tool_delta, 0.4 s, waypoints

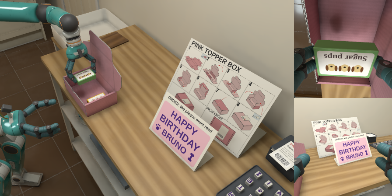R -300 667 616, 95 0 30, 30 2 -95, 100, tips 0 -59 146, 12 58 147, -12 58 147. L -280 792 968, 11 98 -16, 81 1 59, 79, tips 0 52 146, 12 -45 147, -12 -45 147. Base. Camera 912, 0 69 72, 100 0 0

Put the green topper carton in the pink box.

R500501500500500500501t500499500i500499500m500500500 L490503508500499501486t500490500i500509500m500509500 B500500500
